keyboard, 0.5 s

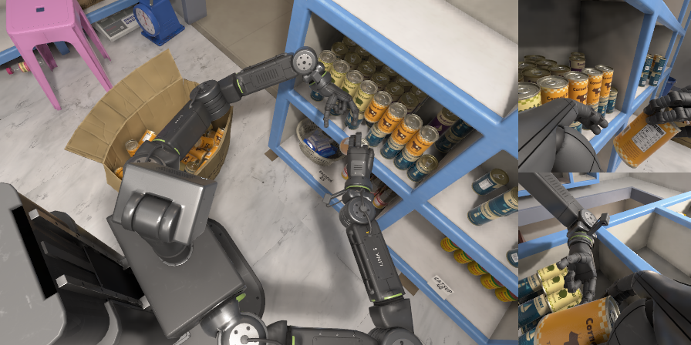R 317 717 449, 37 51 77, -19 -77 61, 49, tips 13 9 105, 20 70 105, 5 71 105, -9 35 48, -18 35 43. L 284 720 534, 11 66 -74, -99 2 -13, 69, tips 12 1 104, 19 -80 106, 5 -80 105, -8 -33 55, -18 -33 50. Base. Camera 1364, 6 89 45, 100 -7 0

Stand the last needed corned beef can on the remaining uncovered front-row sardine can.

R> d85 r10 s29 k15 e26 j7 x15 ring 0 1 -2 little 0 0 -1 L> a115 f56 w21 i4 q16 j12 x1
